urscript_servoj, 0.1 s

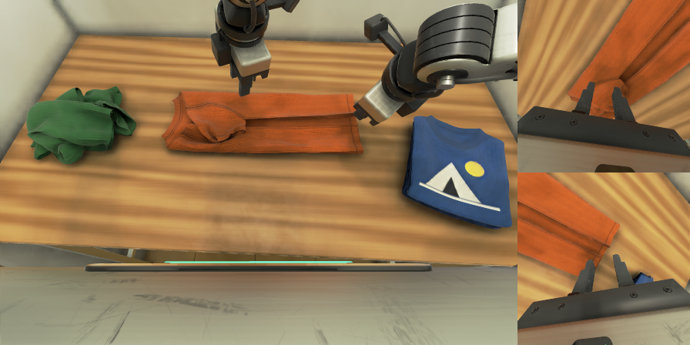R joints 100 56 -116 128 -124 70 37, 425 -212 892, 44 -5 -90, 62 -71 34, 34. L joints 102 14 -110 94 -94 76 14, 471 36 912, 23 11 -97, -88 -40 -25, 33. Torso joints 389. Base. Head 0 63. Camera 103 0 1242, 45 0 -89, 0 -100 0
servoj([1.7499, 0.9714, -2.0225, 2.2391, -2.1590, 1.2132, 0.6503]) # right
rq_move(176) # right
servoj([1.7771, 0.2489, -1.9175, 1.6416, -1.6401, 1.3262, 0.2507]) # left
rq_move(179) # left
set_torso([0.389])
set_base([0.000, 0.000, 0.0000])
set_head([-0.0003, 1.1009])

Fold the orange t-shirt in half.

servoj([1.7352, 0.9833, -2.0078, 2.2550, -2.1636, 1.2247, 0.7319]) # right
servoj([1.7620, 0.2310, -1.9056, 1.5773, -1.6210, 1.3363, 0.3555]) # left
set_base([0.000, 0.000, -0.0001])
